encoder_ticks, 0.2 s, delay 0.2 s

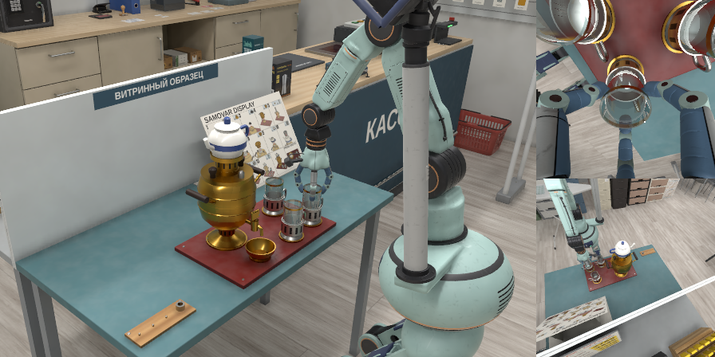R joints 3 12 130 1 29 51, 339 -19 107, 0 0 -100, 58 -82 0, 52, tips 0 -34 146, 29 17 146, -29 17 146. Torso joints 239. Base. Camera -483 1225 879, 56 -70 -44, -77 -64 3
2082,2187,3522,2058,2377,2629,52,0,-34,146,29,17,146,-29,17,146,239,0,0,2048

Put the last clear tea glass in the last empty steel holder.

2082,2201,3527,2059,2358,2629,37,0,-21,142,13,8,140,-13,9,140,239,0,0,2048
